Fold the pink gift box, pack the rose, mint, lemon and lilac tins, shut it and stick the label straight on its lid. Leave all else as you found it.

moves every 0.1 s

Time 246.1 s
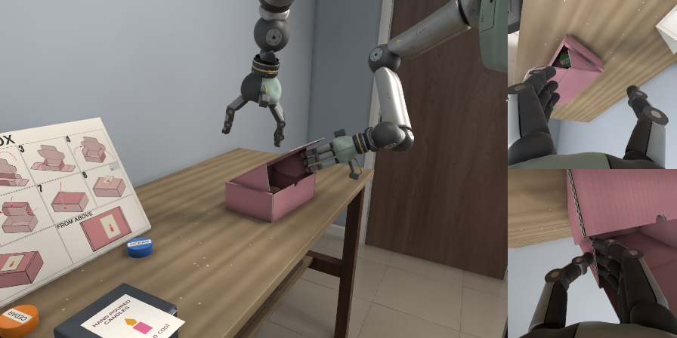C518 R541574516412542523469485406000t500493645i523509647m500509647r477508646e604500558 L497543471485597520401485501110t500566645i523438647m500438647r477438647e525449389

R502499500 L493497539480510500500
R502499500 L501505521488506500500t500499500e506495555
Rt500506498i500495498m500493497r500492497 L508513503
Rt500501500i500499500m500499500r500499500 L511519493499501501500
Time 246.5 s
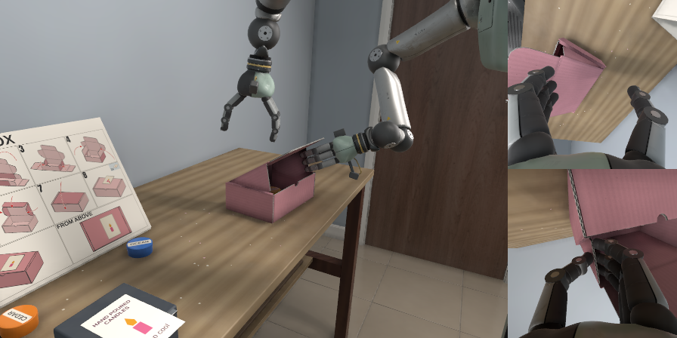C518 R541574516412542522469484406000t500493645i523509646m500509647r477509646e603500558 L496544482487599502402486515111t500566645i523437647m500437647r477437647e526446414

R505499492t500499500i500501500m500501500r500500499e516511507 L511518491
R510496490i500501500r500500499e545532514 L506509495
R513493495500500501500t500499499i500501499m500501499r500501499e550533513
R513491497i500502500r500501500e536522507
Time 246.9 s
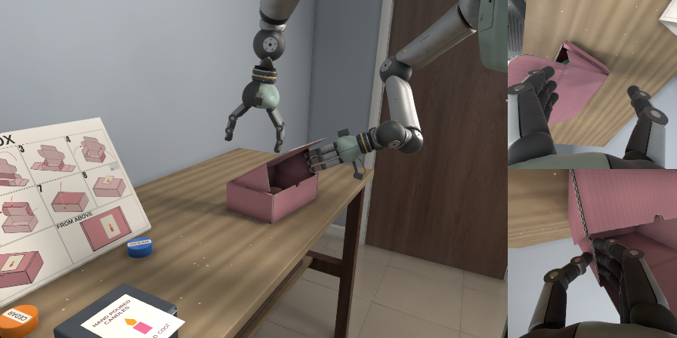C518 R544573514412542523468485406002t500491645i523510647m500511647r477511647e617510561 L498549479486599502402486515111t500566645i523437647m500437647r477437647e525449413

R512491494t500495500i500505500m500504500r500504500e529517502
R516491494t500489500i500508500m500509500r500508500e535519502
R521489497t500487500i500510500m500511500r500513500e543520502
R524490511t500487500i500510500m500510500e548510511
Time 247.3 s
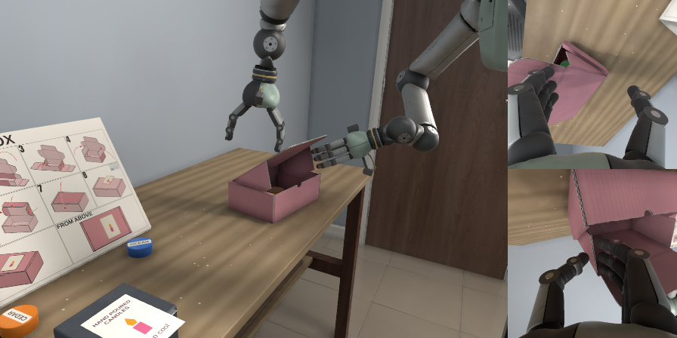C518 R550569512412542523468484406016t500484645i523517647m500518647r477518646e633518562 L498549480486599502402486515111t500566645i523437647m500437647r477437647e525449413

R523493527t500492500i500506500m500506500r500506500e550495522
R509496534504493498500r500501500e536472536 Li500499500
R491498534508483493500e519448547
R479499533510479490500e508438545
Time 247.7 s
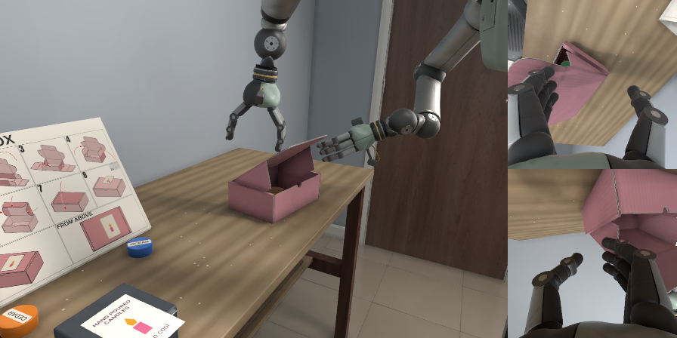C518 R553567525412544515479491403030t500476645i523523647m500523647r477524647e649507576 L499549480486599502402486515111t500566645i523437647m500437647r477437647e525449413

R476501531510478489500e504441535 L500500499
R474501530511478489500e500449525
R471500531512477489500e494460516
R466500534513474487500
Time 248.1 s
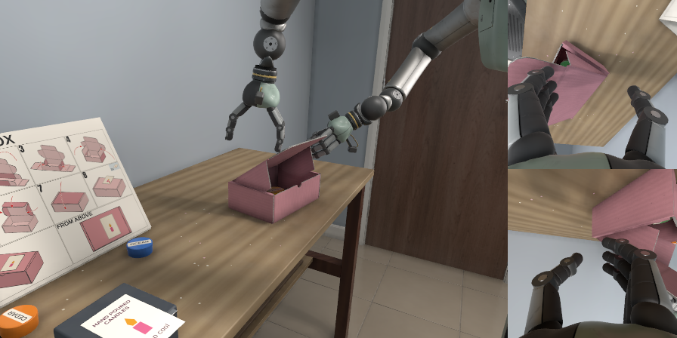C518 R542568538418556495512509401030t500476645i523523647m500523647r477523647e650486587 L498549480486599502402486515111t500566645i523436647m500437647r477437647e525449413

R462501530513473486500
R459502520512474486500
R455504508512475487500
R452504497512476487500
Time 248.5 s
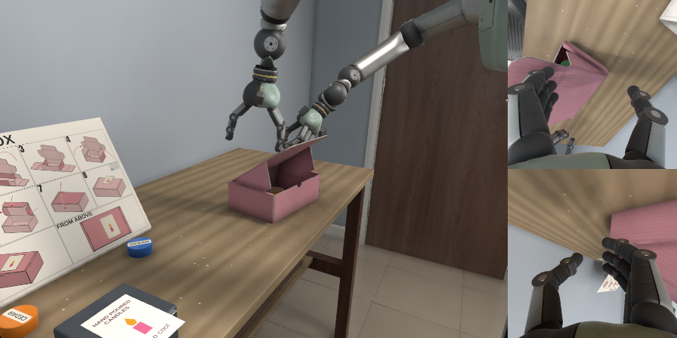C518 R527570547433571479547519414030t500476645i523523647m500523647r477523647e633477586 L499549480486599501402486515111t500566645i523436647m500437647r477437647e525449413

R451506489513477488500
R451506487513477489500
R455506485511478489500
R462505484510482490500
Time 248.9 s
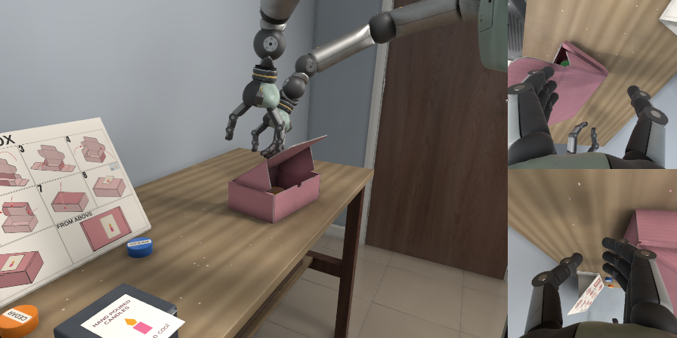C518 R504574542459587472580520444030t500476645i523523647m500523647r477523647e601474569 L498549480486599502402486515111t500566645i523436647m500437647r477437647e525449413

R469506482508486493500
R477509476505492497500
R486512471 Li500500499
R494514472
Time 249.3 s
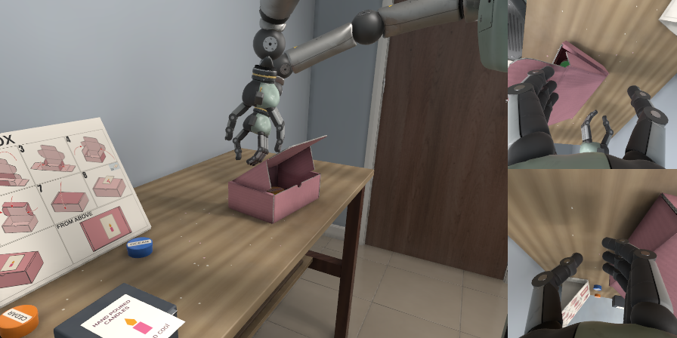C518 R493578532468591474589518458030t500476645i523523647m500523647r477523647e585477548 L498549480486599502402486515111t500566645i523436647m500437647r477437647e525449413

R499511477
R505507485 Li500499500
R509503491
R507500496
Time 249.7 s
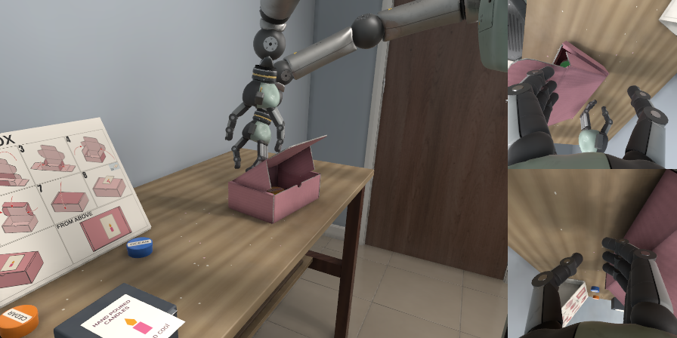C518 R494582525468591474588519457030t500476645i523523647m500523647r477523647e585479545 L498549479486599502402486515112t500566645i523436646m500437647r477437647e525449413

hold
hold
hold
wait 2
R503498499 Li500499501
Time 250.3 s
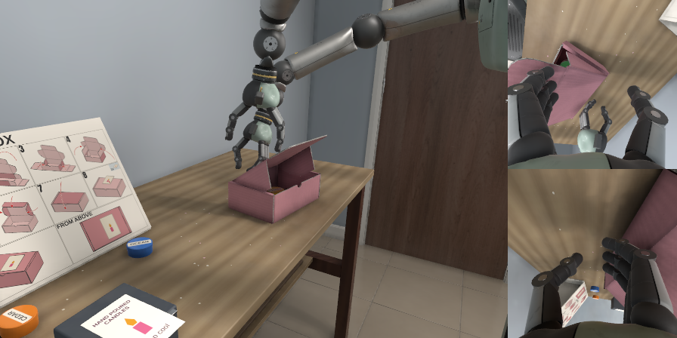C518 R494582525468591474588519457030t500476645i523523647m500523647r477523647e585479546 L498549480486599502402486515112t500566645i523436646m500437647r477437647e525449413

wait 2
R502499500
hold
Li500499499
R505499500500501500500 L510503502501500501500
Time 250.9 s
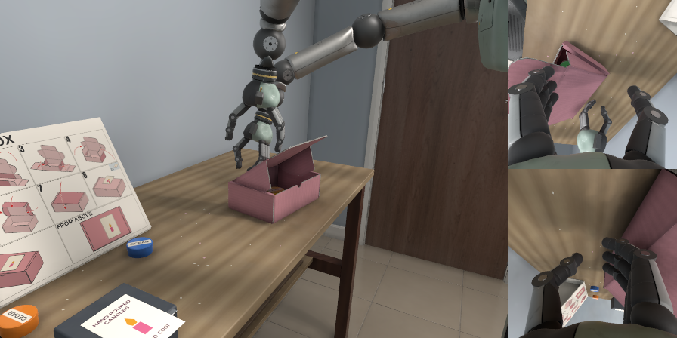C518 R494582524468591474588519457030t500476645i523523647m500523647r477523647e585479547 L498549480486599502402486515112t500566645i523436647m500437647r477437647e525449413

R507500500500502500500 L522509504501501502500
R509499501500503500500 L529512506501501503500
R510499501500504500500 L531512507501502503500
R507499501 L531512507501502503500i500497499
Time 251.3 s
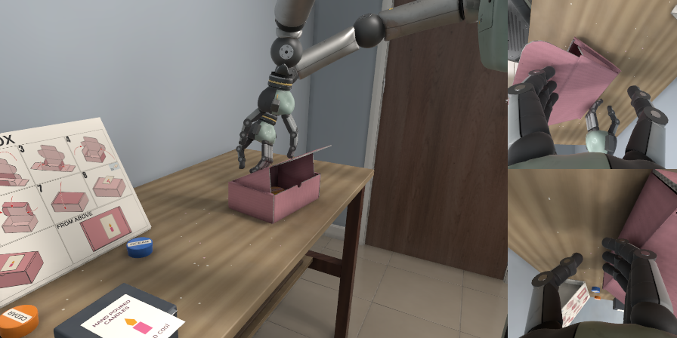C518 R497582525467591476586519453030t500476645i523523647m500523647r477523647e587478551 L509554482483599503403483517112t500566645i523437647m500437647r477437647e525451413

L531512506501501503500
L529512505501501503500i500497499
L527514505501502503500i500497499
L521517503500501500500
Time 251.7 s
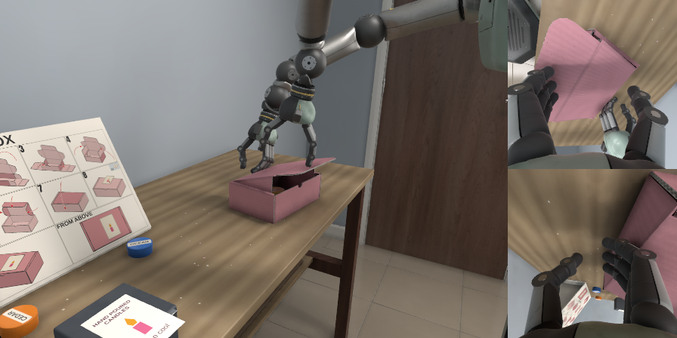C518 R497582525467591476586519453029t500476645i523523647m500523647r477523647e588478551 L521560485479598505404478519112t500566645i523436646m500437647r477437647e526455417

L512519500499500497500
L506521497499500496500
L504522496500500495500
L504522496500500495500
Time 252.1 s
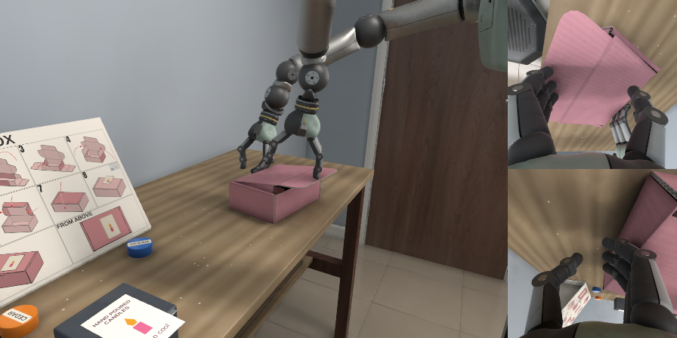C518 R497582525467591476586519453029t500476645i523523647m500523647r477523647e588478551 L525568485483599503403483520112t500566645i523436646m500437647r477437647e526462419

L503522496499500495500
L506521496500500501500i500499500e502511504
L509518494502500510500i500501501
L510515495503500516500
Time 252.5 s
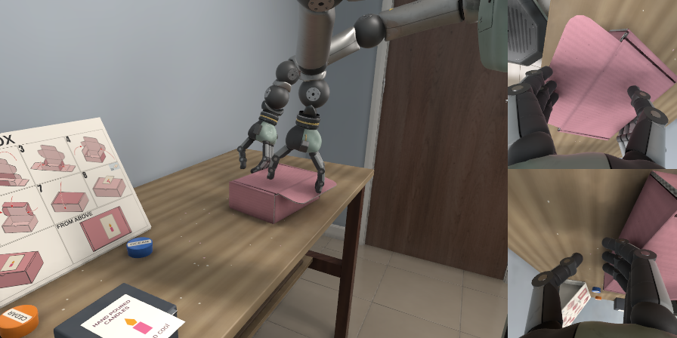C518 R497582525467591476586519453029t500476645i523523647m500523647r477523647e588478551 L527578483482598504404482519112t500566645i523434646m500437647r477437647e527466419

L509514496503500518500
L507515498504500519500i500501500
L504513500504499519500
L502509502503499519500r500501500
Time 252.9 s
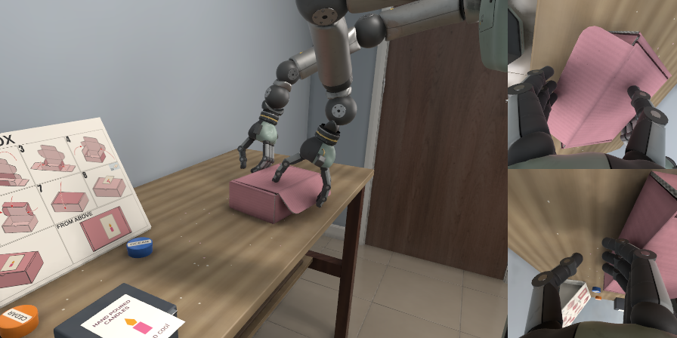C518 R498582525467591476586519453029t500476645i523523647m500523647r477523646e588478551 L529583482462592508410461518112t500566645i523436647m500437647r477435646e529472425

L501504503503500519500
L501502502503500513500
L499501502501500507500
L495498503501499505500
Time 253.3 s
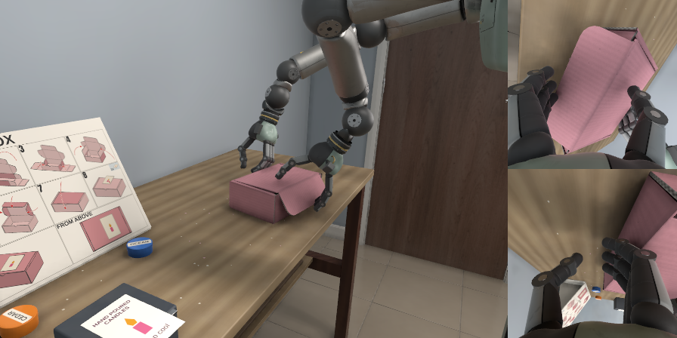C518 R498582525467591476586519453029t500476645i523523647m500522647r477523646e588478551 L530584483444582512420443517112t500566645i523436647m500437647r477436646e532476430

L493493506501499507500r500500501
L491488508
L491486508500499502500r500505503
Rm500503501 L490483507500499499500r500509503
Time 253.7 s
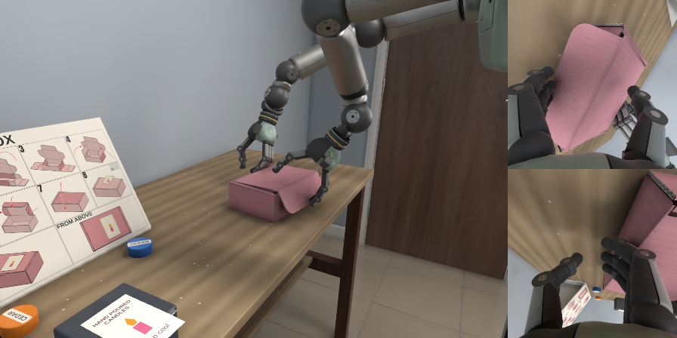C518 R497582525467591476586519453027t500476645i523522646m500521646r477523646e587478551 L527580485441580512422440517112t500566645i523436647m500437647r477427644e533475432

Rm500504501 L490482507501498498500r500512504
L491480505501495497500r500515504
Ri500502500m500505500 L491478502500492495500r500515504e497483499
Ri500503500 L490482502500487494500r500515503e499486503
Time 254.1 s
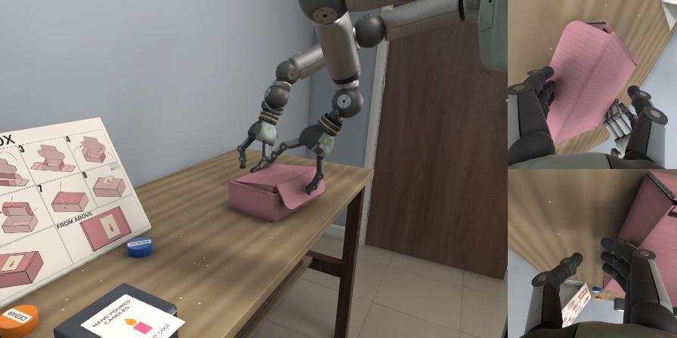C518 R497582525467591476586519453027t500476645i523521646m500521646r477523646e588478551 L524573487446584509417446513112t500566645i523436647m500437647r477431646e531469430

Rm500506501 L487488504500483494500r500515503e503487511
L485496505500484493500r500515503e503491510
Ri500504501m500507501e497499496 L483500507501486491500r500516503
L485503505502490487500
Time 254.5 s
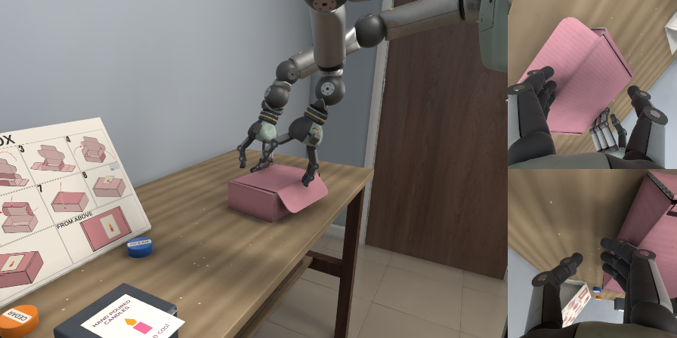C518 R497582526467591476586519453027t500476645i523521646m500520646r477523646e587478551 L520571487455589498411455498112t500566645i523436647m500437647r477431646e531465432

Ri500505501m500509501 L489506501503494484500r500518504
Ri500505501m500509502 L494509496503496484500r500518503
Ri500505501m500510502 L498508495503497484500r500518503
Ri500505501 L499505496502498489500r500517503e498512489
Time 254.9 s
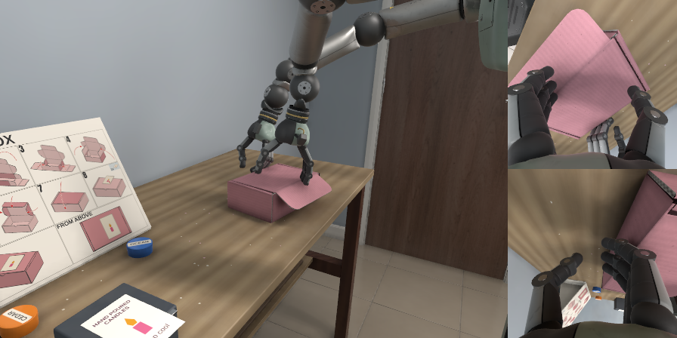C518 R497582526467591476586519453027t500476645i523522647m500521646r477523646e587477551 L518574487479598498403479492112t500566645i523436647m500437647r477435646e528467425

Rm500509501 L499501497501499496500t500501500i500499500m500498500
Rm500509501 L500501498501499498500t500505500i500495500m500495500r500508503
L501502499501499497500t500508499i500492500m500492499r500502503
Ri500502500m500509501 L502503499500499496500t500508500m500492500r500502504
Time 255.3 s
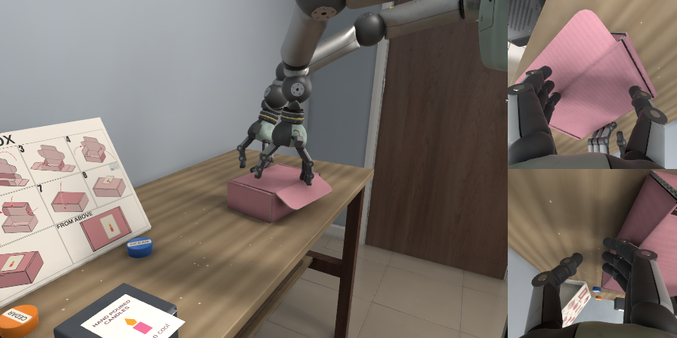C518 R497582526467591476586519453029t500476645i523525647m500522647r477523646e587477551 L518576486490599500401490491120t500570645i523431646m500432647r477440649e528469422

Ri500501500 L504504499500499496500t500506500i500495500m500494500r500499503
L505506499500499496500r500493500
Ri500499500 L506507499500499495500r500488498
Ri500498500 L505507499500500496500r500486496
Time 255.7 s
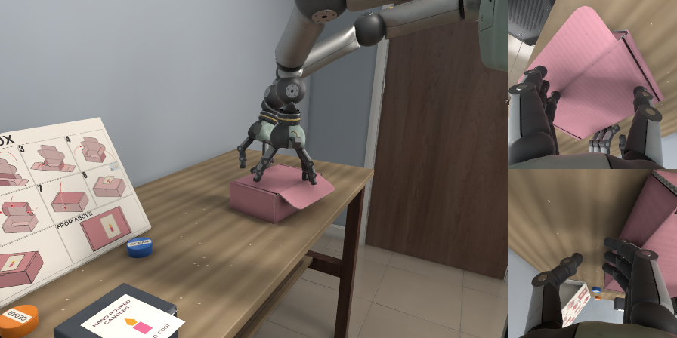C518 R497582525467591475586518453034t500476645i523526647m500527647r477523646e587477551 L520577486499600501400499490126t500576645i523426646m500426647r477437651e528471421

Rm500503501 L503506500500500497500r500487496
Rm500498500 L503504500500500497500r500489496
Rm500494499 L502503499500500497500t500499500r500492497
Ri500499500m500493499 L501504499500500497500r500499499
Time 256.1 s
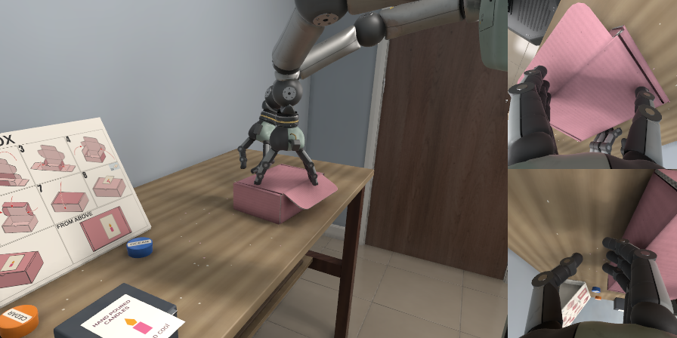C518 R498582525467591476586519453035t500476645i523524647m500528648r477523646e587477551 L521578486503600501401503490126t500578644i523426646m500426647r477423646e528472421

Lt500496501r500502500
L501503499r500503501
Lt500495502r500502500
Lt500495503
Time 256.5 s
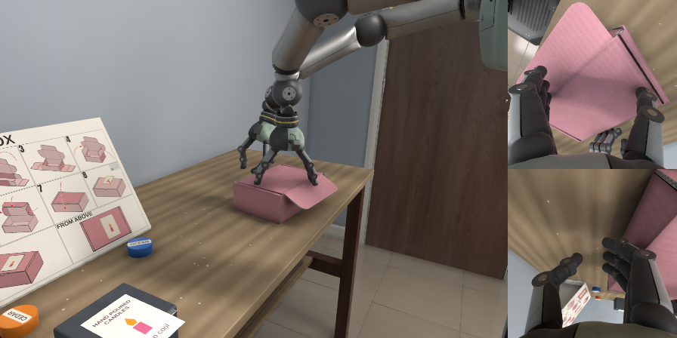C518 R498582525467591476586519453030t500476645i523523647m500524647r477523646e587477551 L520578486503600501401503490126t500578643i523426646m500426647r477426647e528472421

Lt500494503
hold
R500499499 Lt500493503
hold
Lt500493503
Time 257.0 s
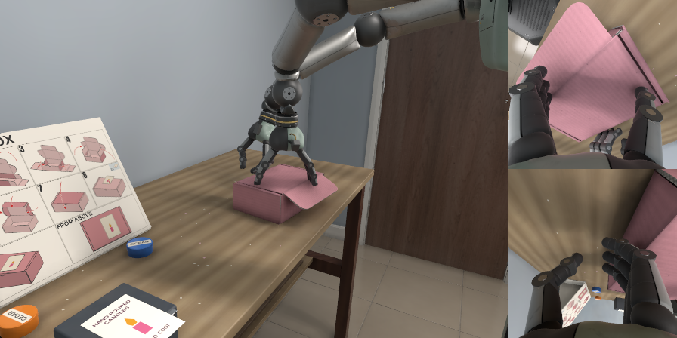C518 R497582525467591476586519453030t500476645i523523647m500524647r477523646e587477551 L520578486502600501401502490126t500577644i523426646m500426647r477426646e528472421

hold
Lt500492504
L502499499
R503499499 L502485499500500498500
R505499497500499500500 L503471499500501499500t500494501i500503500m500503500r500503500
R506498496500498500500 L504464498501502501500t500496499i500505500m500506500r500506500
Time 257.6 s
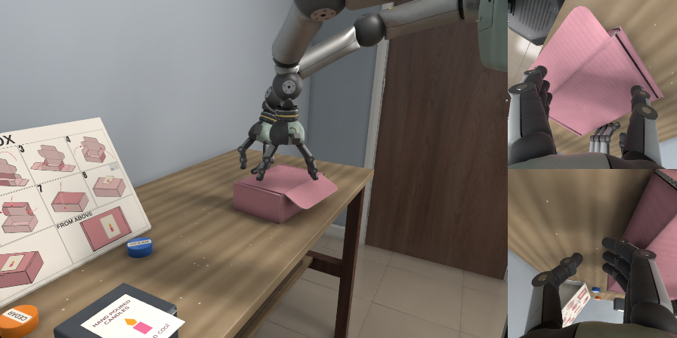C518 R498583524467591475586519453030t500476645i523523647m500524647r477523646e588477552 L521572486503600501400503490126t500571647i523427647m500426647r477427646e527468420

R506498497501498500500 L509467497501505504500t500495498i500505500m500509500
R505499498 L512472495500510507500t500500498i500505500m500504500r500505500
L515476494499514509500t500499499i500505500m500504500r500505500
Re497502496 L516478493499516509500t500499499e499478498
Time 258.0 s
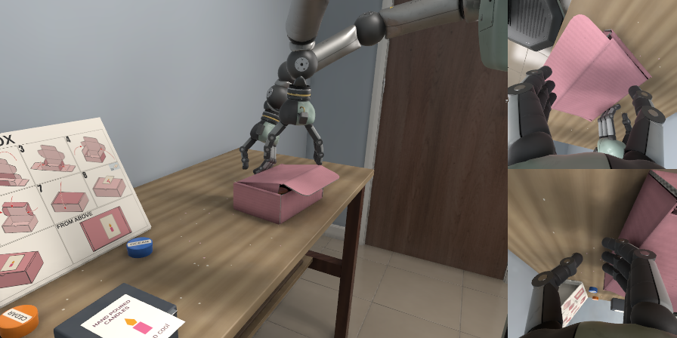C518 R499582524468591476587519455029t500476645i523523647m500522647r477523646e588477552 L525560485493600502400493504116t500568645i523434647m500434647r477434647e526460416

Rm500501500 L515481493500514508500t500499500i500500501m500499500r500501500e500478499
L509489496t500495501i500502500m500502500r500502500e500485500
L504497498500502501500t500500499i500501500m500501500r500499500e501497503
Lt500497501i500501500m500501500r500502500
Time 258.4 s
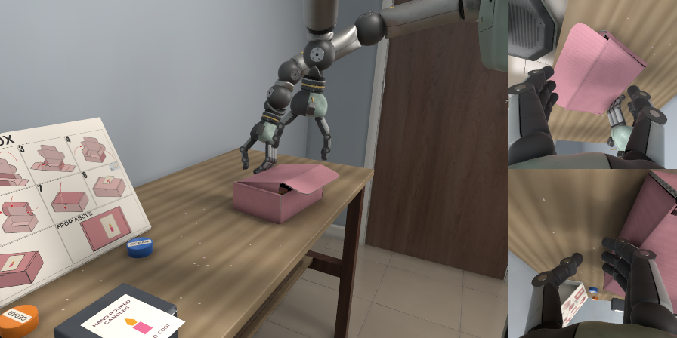C518 R499582524468591476587519455029t500476645i523523647m500522647r477523646e588477552 L529555483486599503402486517113t500566646i523436647m500435647r477437647e525454415

Rm500502500 Lt500501500r500499500
Lt500501500
Rm500502500 Lt500500499r500499500
L501506500
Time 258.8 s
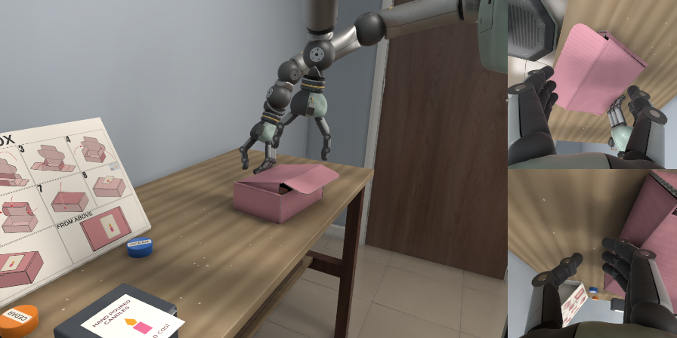C518 R499582524468591476587519455029t500476645i523523647m500522646r477523646e588477552 L529555483487599503402486517112t500566645i523436647m500436647r477436647e526454416

L501516500
R501499499 L502522499500500499500
L502522499
L501522500500500499500
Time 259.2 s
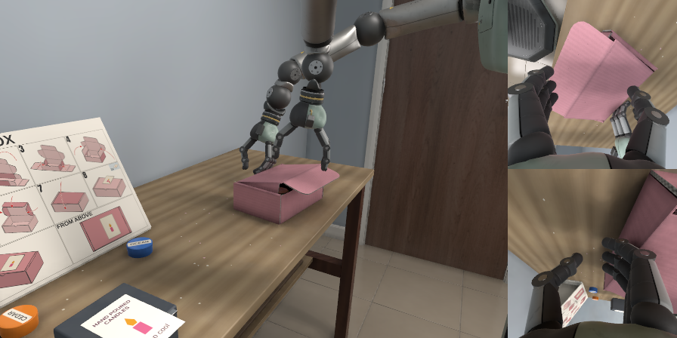C518 R499582524468591476587519455029t500476645i523523647m500523646r477523646e588477552 L529563483488599503402487517112t500565645i523436647m500436647r477436647e526459417

L502523500499500499500
L502522500
Rm500502501 L502522499500500499500
L504521498501499503500
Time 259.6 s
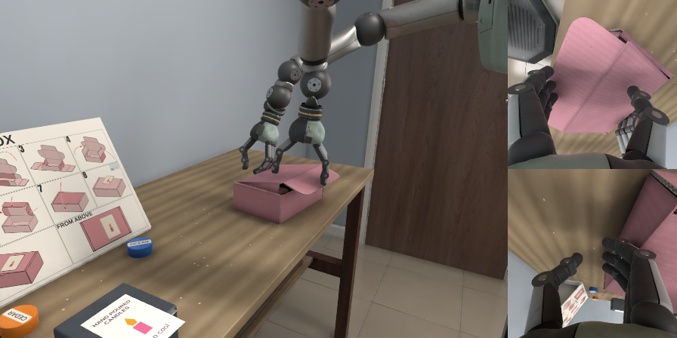C518 R499582524468591476587519455030t500476645i523523647m500523646r477523646e588477552 L529574483489599502402489517112t500565645i523436647m500436647r477436647e527466419

L507518496502500510500
L510516495503500515500
Rm500501500 L510513496503500517500e506509515
L509512497503500518500
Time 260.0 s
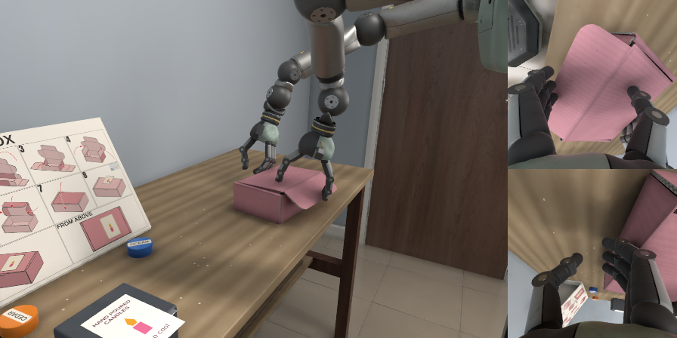C518 R499582524468591476587519455030t500476645i523523647m500523647r477523646e588477552 L532581481471595505406470516112t500565645i523436647m500436647r477436647e528471422

L507511499503500518500
L508512498503499518500
L508512497503499518500r500501500
L504507500502500515500r500501500
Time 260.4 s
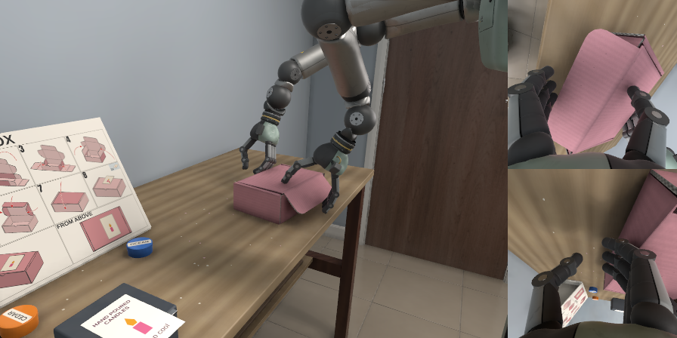C518 R499582524468591476587519455030t500476645i523523647m500523647r477523646e588477552 L534586481447584509417446514112t500565645i523436647m500436647r477435647e534479432

L499500504502500510500
R501499499500500500500 L496493505501500506500
R501499499 L494490505500500504500
L495491504
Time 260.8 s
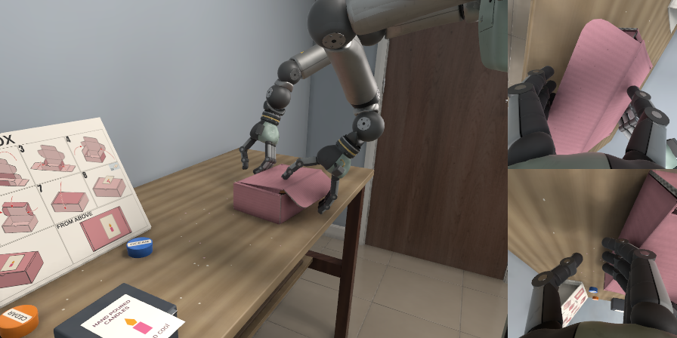C518 R499582524468591475587519455029t500476645i523523647m500523647r477523646e588477552 L533585483438578511423437514111t500565645i523436647m500436647r477435646e537481437

Rm500502500
hold
Lr500503501
hold
Rm500503500 L497495501r500504501
L493490504500499499500r500504502
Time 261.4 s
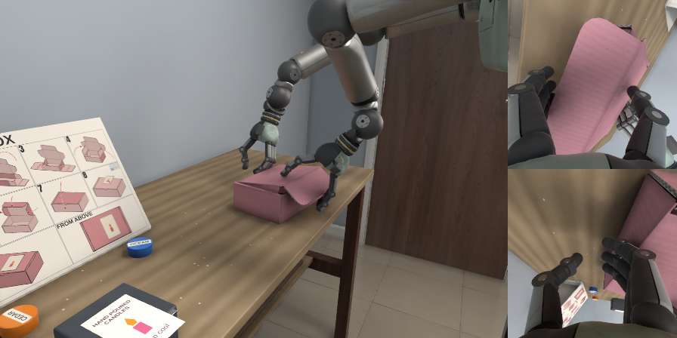C518 R499582524468591475587519455028t500476645i523523647m500522646r477523646e588477552 L532583484438577511424437514111t500565645i523436647m500436647r477434646e536480437

Rm500504500 L491487505500500498500r500505502
Rm500505501 L491487505500500497500
L491486504500499497500r500506502
L492485503500498496500r500506502
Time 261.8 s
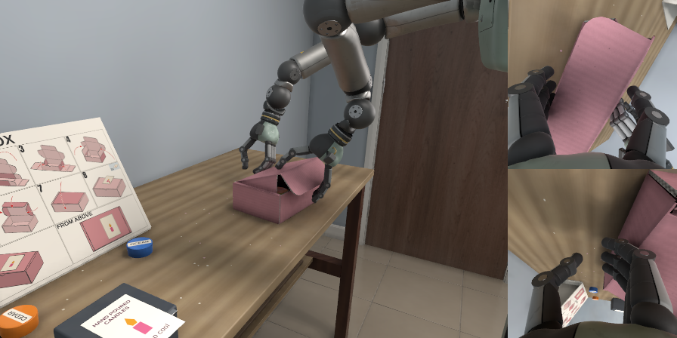C518 R499582524468591475587519455028t500476645i523523647m500521646r477523646e588477552 L529578486440579511422439514112t500565645i523436647m500436647r477434646e534475434

Rm500506501 L492482503500496495500r500507502
L492480502499493494500e495480498
L491484500499489494500e500478507
L491490501500485494500e503482511
